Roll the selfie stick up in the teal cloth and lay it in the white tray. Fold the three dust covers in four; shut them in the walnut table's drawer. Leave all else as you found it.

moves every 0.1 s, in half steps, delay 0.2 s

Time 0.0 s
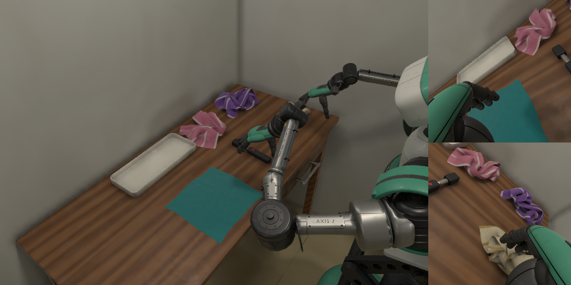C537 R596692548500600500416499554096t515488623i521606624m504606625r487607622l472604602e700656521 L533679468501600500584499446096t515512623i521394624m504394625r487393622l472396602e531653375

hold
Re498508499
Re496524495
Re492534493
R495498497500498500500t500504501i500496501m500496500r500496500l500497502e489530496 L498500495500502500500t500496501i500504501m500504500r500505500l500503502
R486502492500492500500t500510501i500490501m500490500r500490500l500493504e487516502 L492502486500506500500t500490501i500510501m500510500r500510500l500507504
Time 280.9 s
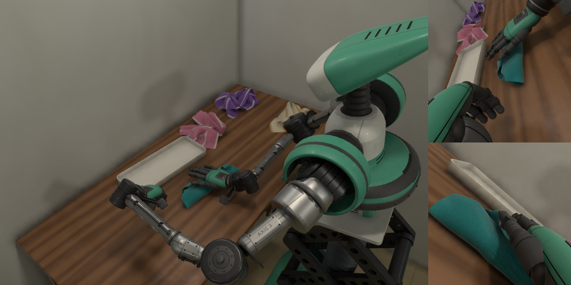C537 R488730474471593522426464557031t557602576i527643597m505653602r482642601l460623585e575688516 L449708430500600501469501405051t514486624i521421625m504420626r487420622l472418609e503663357

R550484493498506495500t499501499
R552488493498506495500t501500499
R548492493500506496500
R538494494499504497500
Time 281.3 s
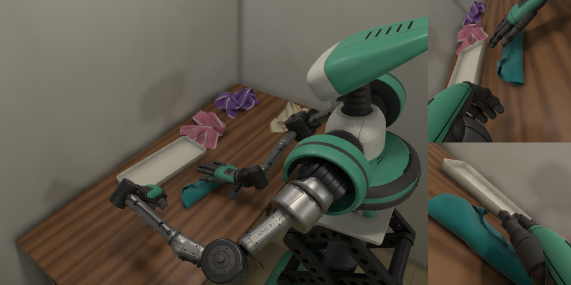C537 R499725473475594521427467560030t556604575i527643597m505653602r482642601l460623585e578689518 L449708430500600501469501405051t514486624i521421625m504420626r487420622l472418609e503663357

R524498498t499500500
R514500499499502497500
hold
hold
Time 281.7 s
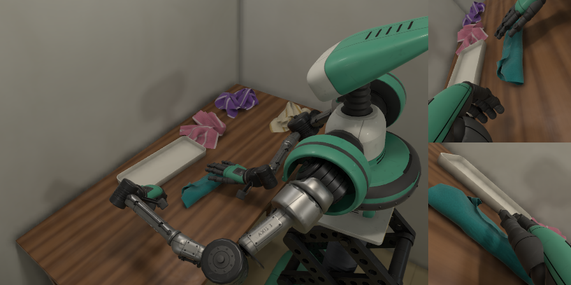C537 R505724472476595522428468562030t556604574i527643597m505653602r482642601l460623585e580690519 L449708430500600501469501405051t514486624i521421625m504420626r487420622l472418609e503663357

hold
R497504498
R493510496502502501500
R492518493
R492522491501504503500
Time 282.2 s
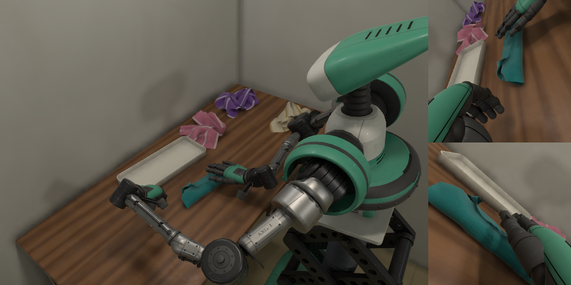C537 R504725472477595522428468562030t555604574i527643597m505653602r482642601l460623585e579690518 L449708430500600501469501405051t514486624i521421625m504420626r487420622l472418609e503663357

R492520491501504503500
R493516492e491500488
R495510493
R497504498500502500500
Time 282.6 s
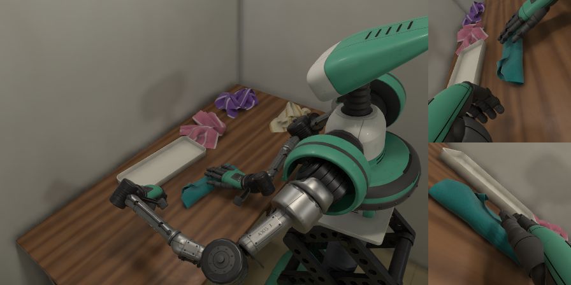C537 R503729471477594523430467564030t555604574i527643597m505653602r482642601l460623585e579691515 L449708430500600501469501405051t514486624i521421625m504420626r487420622l472418609e503663357

R500502500
hold
hold
hold
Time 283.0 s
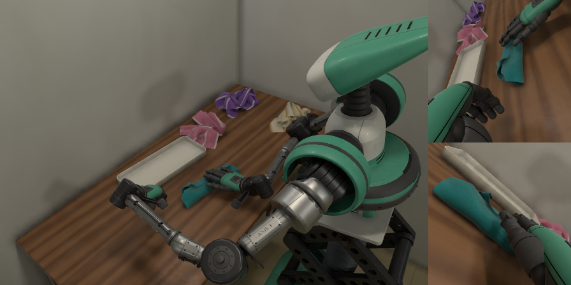C537 R502731470477594524431467564030t555604574i527643597m505653602r482642601l460623585e578691514 L449708430500600501469501405051t514486624i521421625m504420626r487420622l472418609e503663357

R500500500
R500504500
R500506500
R502510501
R502510501
R500510500
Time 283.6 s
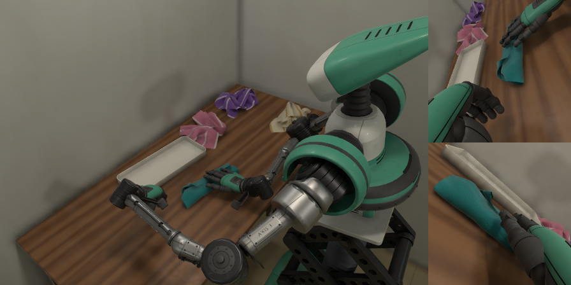C537 R502732470477594523431467564030t555604574i527643597m505653602r482642601l460623585e578691514 L449708430500600501469501405051t514486624i521421625m504420626r487420622l472418609e503663357

R500512500r500503496
R501512498r500503496
R500496500
Rr500502496
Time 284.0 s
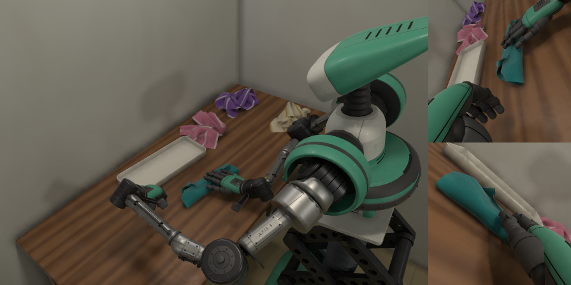C537 R502734470476594524431466564030t555604574i527644596m505653602r482645597l460623585e578692513 L449708430500600501469501405051t514486624i521421625m504420626r487420622l472418609e503663357

Rr500502497
Rr500501498
hold
Rr500501498
hold
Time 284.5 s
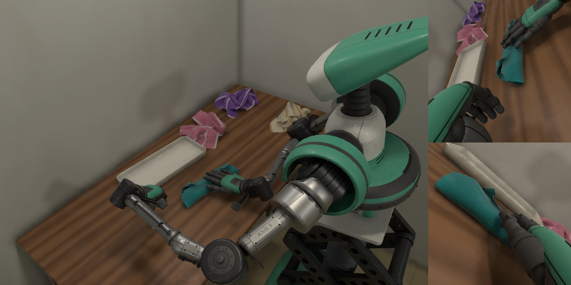C537 R502733470477594524431467564030t555604574i527644597m505653602r483644599l460623585e578692513 L449708430500600501469501405051t514486624i521421625m504420626r487420622l472418609e503663357

R501502498
Rr499502496
Rr499502497
Rr499502496
R499502502r500502496
R494502506r500502495
R490502510r500503494
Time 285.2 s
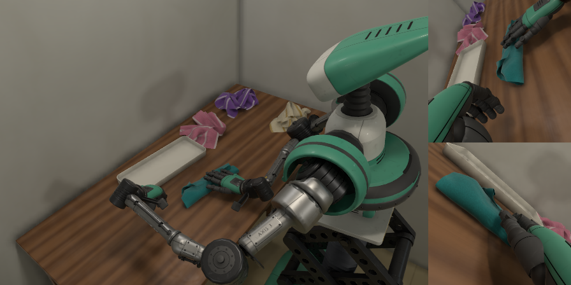C537 R502733470477594524431467564030t555604574i527644597m505653602r482645598l460623585e578692513 L449708430500600501469501405051t514486624i521421625m504420626r487420622l472418609e503663357

R489502512r500502496
R489502512r500499502
R489502512
R489500512
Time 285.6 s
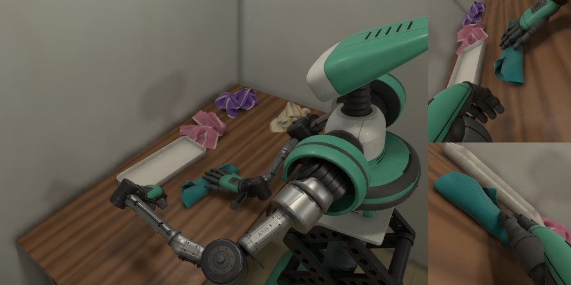C537 R500734471477594524431467564030t555604574i527643597m505653602r482647593l460623585e578692514 L449708430500600501469501405051t514486624i521421625m504420626r487420622l472418609e503663357

R490502510
R490502510
R488502509
R487504511
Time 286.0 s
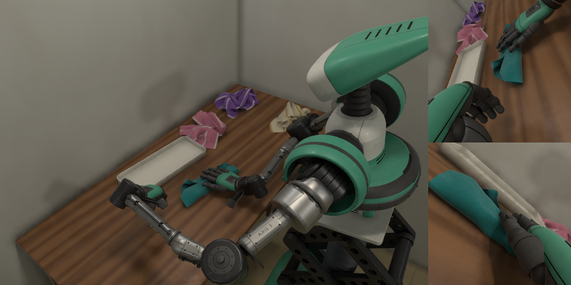C537 R498734474477594524431467564030t555604574i527643597m505653602r482645597l460623585e578691514 L449708430500600501469501405051t514486624i521421625m504420626r487420622l472418609e503663357

R490504510t501500500
R490502510500500500500t501500501
R489502512
R489504512
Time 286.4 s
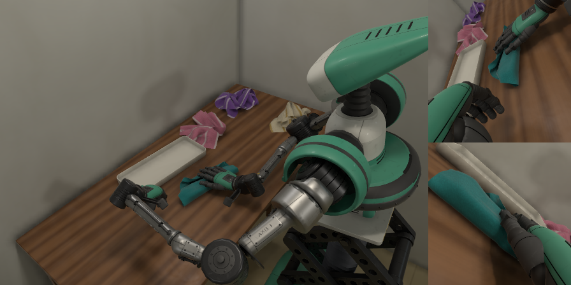C537 R495734476476594524431467564029t555604573i527643597m505653602r482645597l460623585e578691515 L449708430500600501469501405051t514486624i521421625m504420626r487420622l472418609e503663357

R489504512t500499502
R489504512t498499502
R489504512
R489504512t500499502
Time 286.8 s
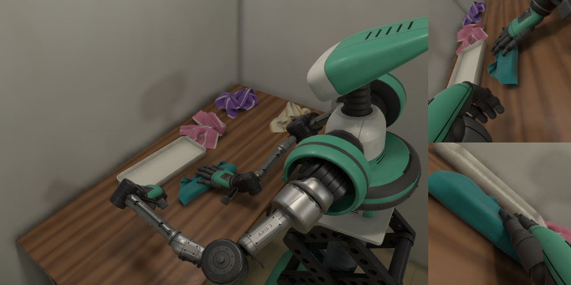C537 R493735478476594524431466564029t557604573i527643597m505653602r482645597l460623585e578690515 L449708430500600501469501405051t514486624i521421625m504420626r487420622l472418609e503663357

R489504512t500499503
R489504512
R489506512
R488506514
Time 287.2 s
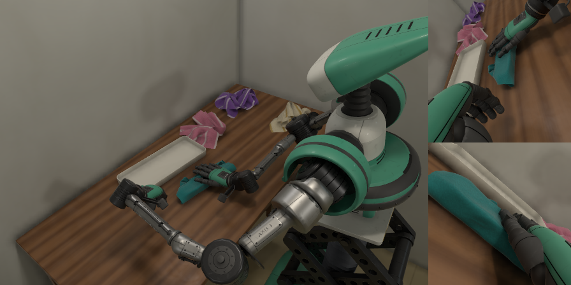C537 R490735480475594523431466564029t556604574i527643597m505653602r482645597l460623585e577690516 L449708430500600501469501405051t514486624i521421625m504420626r487420622l472418609e503663357

R488504514
R489506512
R489506512t499499502
R491504508
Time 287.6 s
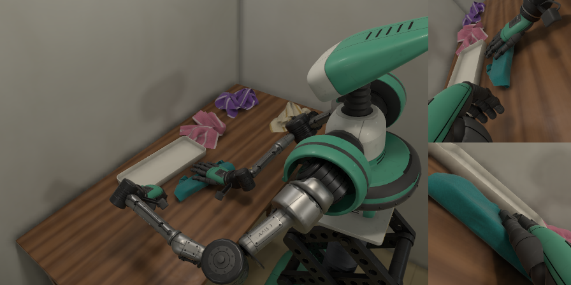C537 R488735483475594524431466564030t556604574i527643597m505653602r482645597l460623585e577689516 L449708430500600501469501405051t514486624i521421625m504420626r487420622l472418609e503663357

hold
hold
hold
hold
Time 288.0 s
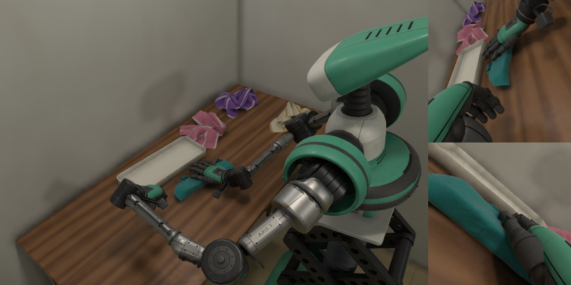C537 R486735485476594523431466564030t555604575i527643597m505653602r482645597l460623585e576689516 L449708430500600501469501405051t514486624i521421625m504420626r487420622l472418609e503663357

R500496500t501499501
R500486500
R498474499497500496500
R497466496495498493500t500501499
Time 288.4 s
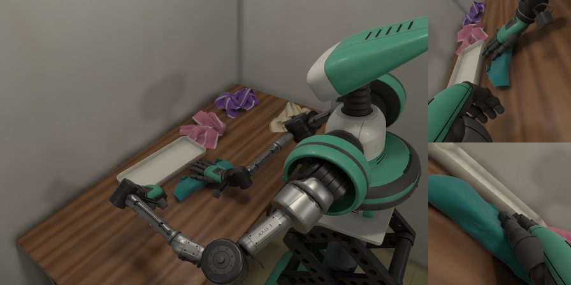C537 R486734485476594523431466564030t555603576i527643597m505653602r482645597l460623585e576689517 L449708430500600501469501405051t514486624i521421625m504420626r487420622l472418609e503663357

R496466491489498487500
R493470487485498482500
R493474484481496480500t501500499
R492476486481496478500e481482496
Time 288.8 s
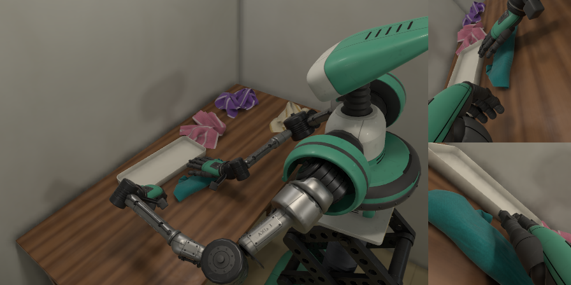C537 R485728483483597517428475565030t556604575i527643597m505653602r482645597l460623585e575687517 L449708430500600501469501405051t514486624i521421625m504420626r487420622l472418609e503663357

R493480487481496478500t500500499
R492486489481496478500
R492494493481498478500
R493498496481498478500
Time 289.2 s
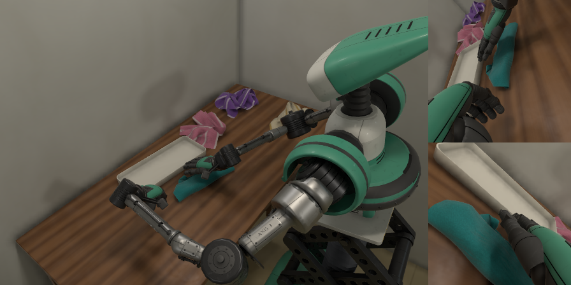C537 R484723480499600503424497565030t556604574i527643597m505653602r482645597l460623585e571684516 L449708430500600501469501405051t514486624i521421625m504420626r487420622l472418609e503663357

R494502499483498481500
R495504502487498486500
R497502501493500492500
R497500501497500496500
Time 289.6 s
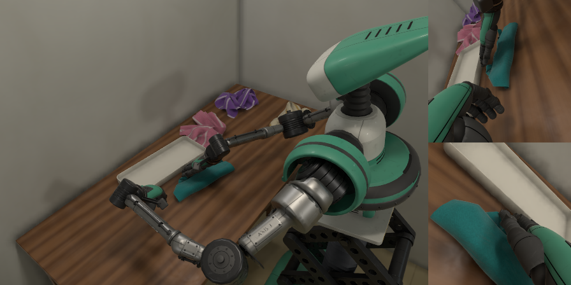C537 R483723478514598489424518562030t555604574i527643597m505653602r482645597l460623585e568682513 L449708430500600501469501405051t514486624i521421625m504420626r487420622l472418609e503663357

R500500500
hold
hold
R500500500
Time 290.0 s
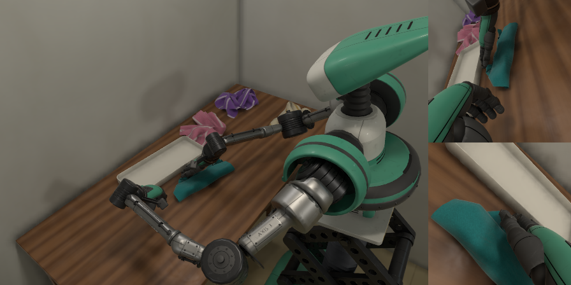C537 R483723478517598487424521562030t555604574i527643597m505653602r482645597l460623585e567681512 L449708430500600501469501405051t514486624i521421625m504420626r487420622l472418609e503663357

hold
R496500503e494492506
R493500505e492486509
R491498508e492484507
R488498509e493484505
R487500511e490482506
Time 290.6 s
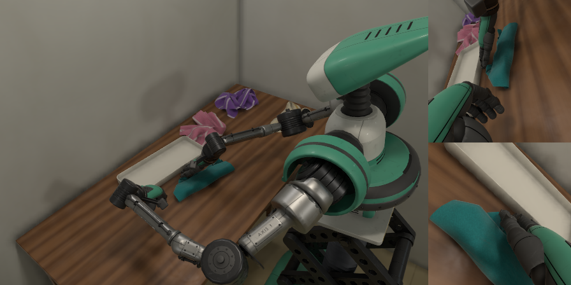C537 R482724479517598487424521562030t555604574i527643597m505653602r482645597l460623585e566679514 L449708430500600501469501405051t514486624i521421625m504420626r487420622l472418609e503663357

R487500511e490484506
R487498511e491484504
R488498509e491484504
R488498509e491484504
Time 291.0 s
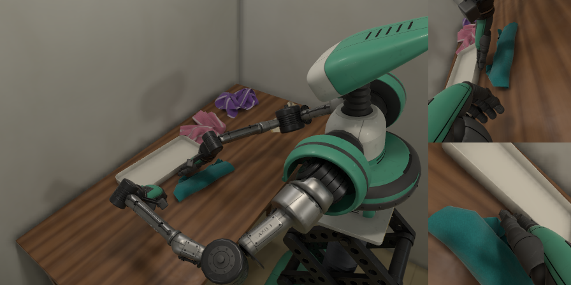C537 R479724481517598487424521562030t555604574i527643597m504653602r482645597l460623585e565676514 L449708430500600501469501405051t514486624i521421625m504420626r487420622l472418609e503663357

R488500509e492484502
R485500510e492484502
R488498509e492484502
R491500508e493486501
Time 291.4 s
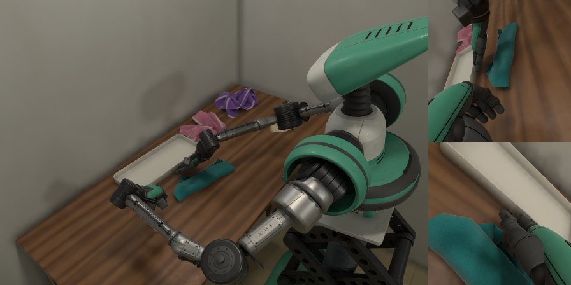C537 R477724483517598487424521562030t555604574i527643597m504653602r482645597l460623585e563673515 L449708430500600501469501405051t514486624i521421625m504420626r487420622l472418609e503663357

R493498505m500501499e495488502
Re496494503
hold
hold
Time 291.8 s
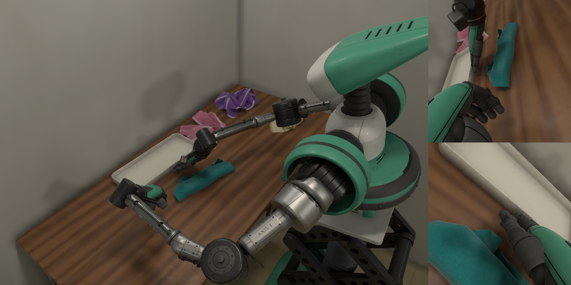C537 R474724485517598487424521562030t555604574i527643597m504653602r482645597l460623585e561670515 L449708430500600501469501405051t514486624i521421625m504420626r487420622l472418609e503663357

hold
R496500503
R492500507e496488500
R492498507e494482503
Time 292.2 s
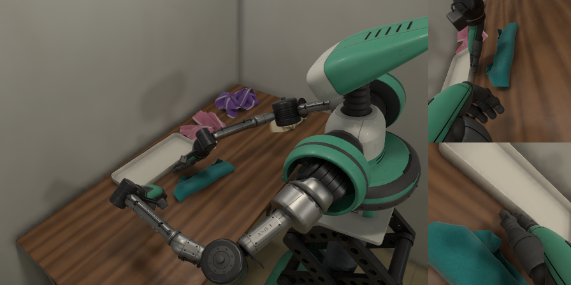C537 R474723485517598487424521562030t555604574i527643597m504654602r482645597l460623585e561669516 L449708430500600501469501405051t514486624i521421625m504420626r487420622l472418609e503663357

R493498508e494486503
Re497494501
hold
hold
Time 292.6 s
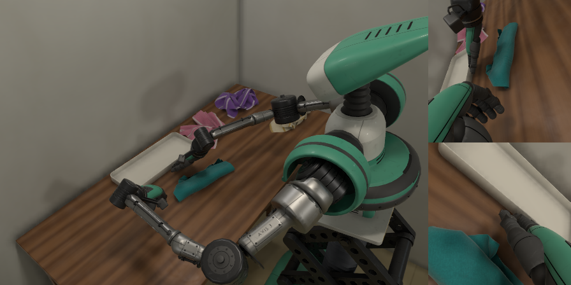C537 R472724486517598487424521562030t555604574i527643597m504653602r482645597l460623585e560667516 L449708430500600501469501405051t514486624i521421625m504420626r487420622l472418609e503663357

hold
R506490497
R515478490
R524468481
R533462475
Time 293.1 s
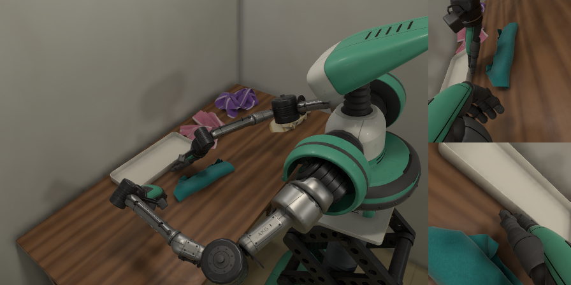C537 R473723486517598487424521562030t555604574i527643597m504654602r482645597l460623585e560667516 L449708430500600501469501405051t514486624i521421625m504420626r487420622l472418609e503663357

R537462470
R542466466
R545476465e505498512
R547482462
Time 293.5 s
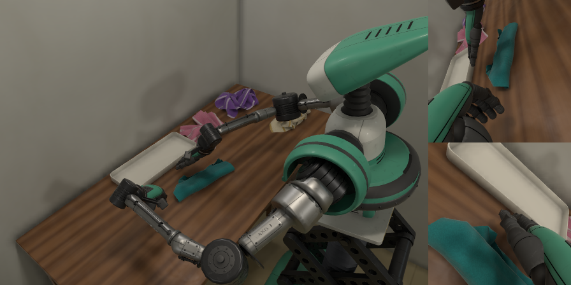C537 R479715481516598487424521562030t555604574i527643597m504654602r482645597l460623585e562666520 L449708430500600501469501405051t514486624i521421625m504420626r487420622l472418609e503663357

R550490459
R552496460
R552502460
R548508463
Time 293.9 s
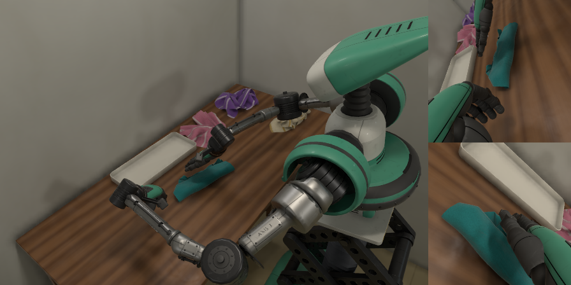C537 R490711473516598487424521562030t555604574i527643597m504654602r482645597l460623585e563667522 L449708430500600501469501405051t514486624i521421625m504420626r487420622l472418609e503663357

R538514469
R529516477
R519512487
R509508496e501498503
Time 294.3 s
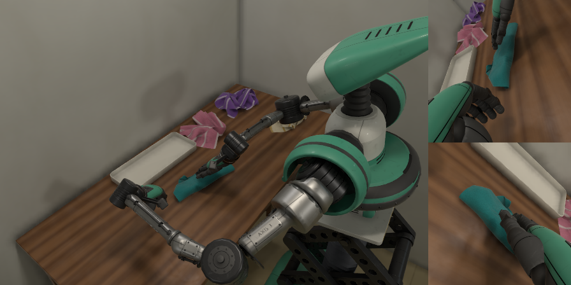C537 R500713465517598487424521562030t555604574i527643597m504654602r482645597l460623585e565671521 L449708430500600501469501405051t514486624i521421625m504420626r487420622l472418609e503663357

R503504499
hold
hold
R501506498
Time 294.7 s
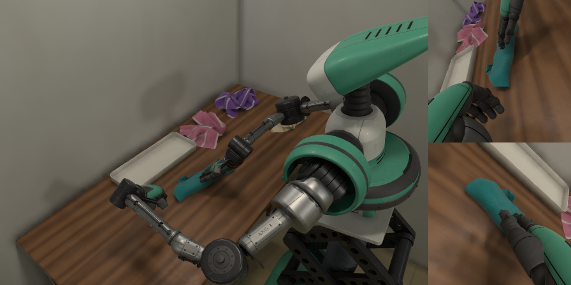C537 R502715463517598487424521562030t555604574i527643597m504654602r482645597l460623585e565672521 L449708430500600501469501405051t514486624i521421625m504420626r487420622l472418609e503663357

R504514497
R504520497
R504524497
R504524497
